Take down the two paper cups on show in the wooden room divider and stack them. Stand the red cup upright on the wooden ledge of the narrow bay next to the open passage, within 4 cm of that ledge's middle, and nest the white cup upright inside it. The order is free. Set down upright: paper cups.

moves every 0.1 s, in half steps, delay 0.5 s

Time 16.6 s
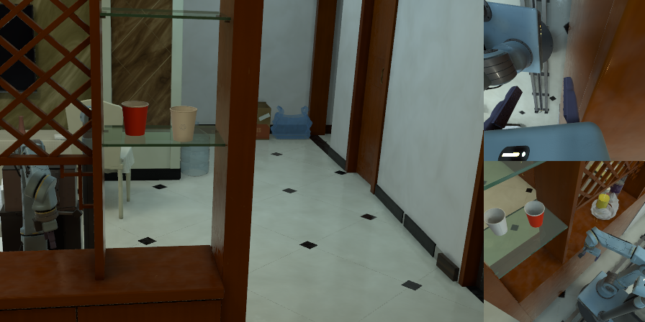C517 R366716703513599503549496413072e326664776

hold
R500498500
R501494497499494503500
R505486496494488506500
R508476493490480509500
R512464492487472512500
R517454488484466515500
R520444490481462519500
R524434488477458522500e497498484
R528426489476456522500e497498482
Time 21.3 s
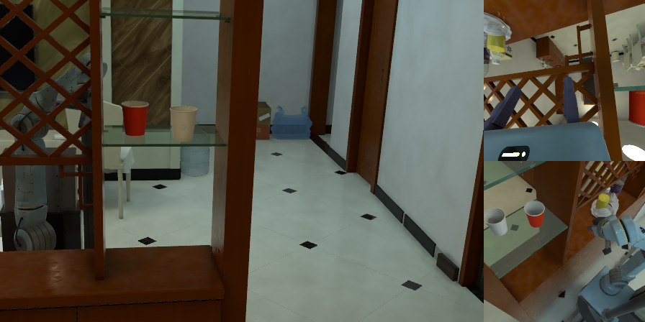C517 R386618709495574433600509502072e332636765

R500458500e499458503
R502458499e499458503
R500454500e500456500
R500456500e500458500
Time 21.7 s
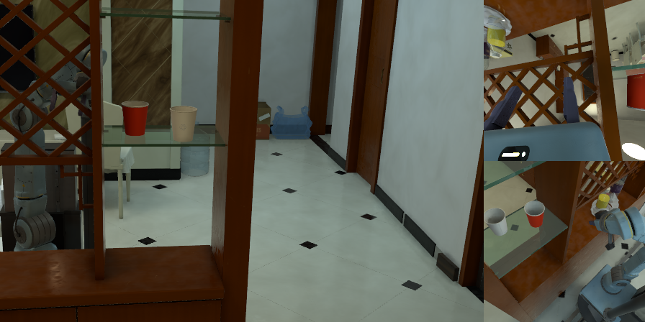C517 R386609709495574433600509502072e332626765

R500458500e498458501
R500460500e496458501
R500464500e493458504
R500472500e491462505
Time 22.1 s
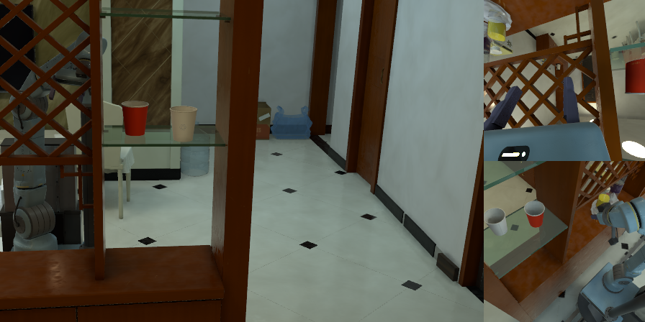C517 R386599709495574433600509502072e332617765

R500482500e493474504
hold
hold
R500498500
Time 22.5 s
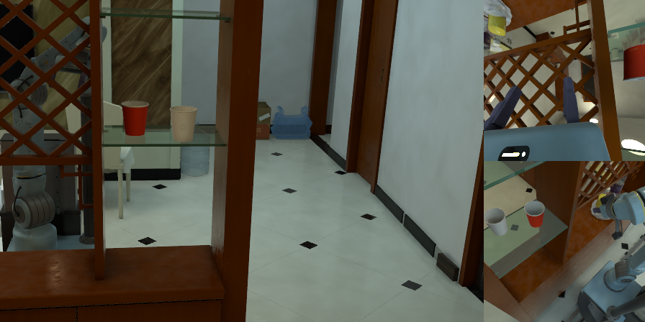C517 R386590709495574433600509502072e332608765

hold
hold
hold
B500505500
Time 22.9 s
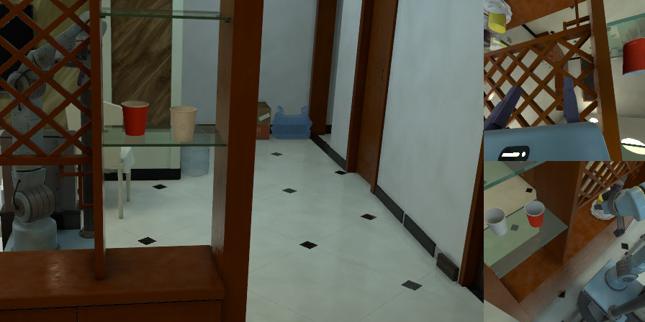C517 R386587709495574433600509502072e330602766

B500516500
B500529500
B500541500
B500550500
B500557500
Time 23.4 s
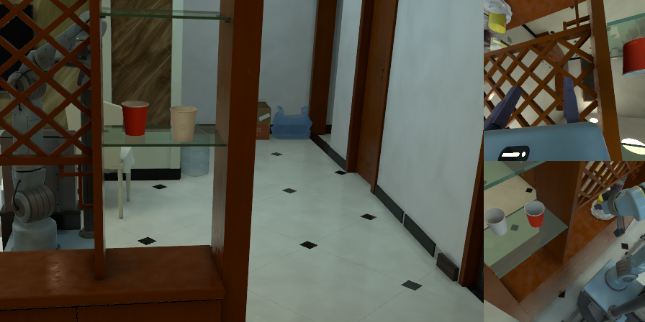C517 R386587709495574433600509502072e331602766

B500560500
B500560500
B500557500
B500552500
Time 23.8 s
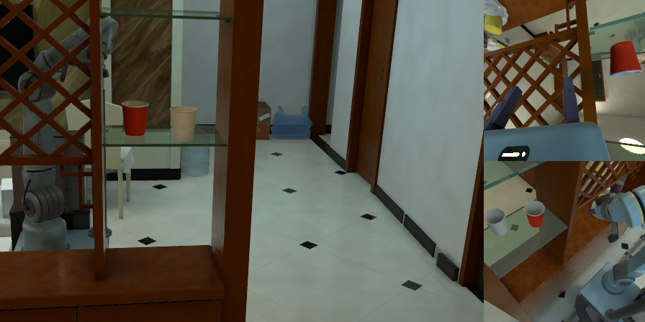C517 R397587711495574433600509502072e341602768

B500543500
B500532500
B500520500
hold
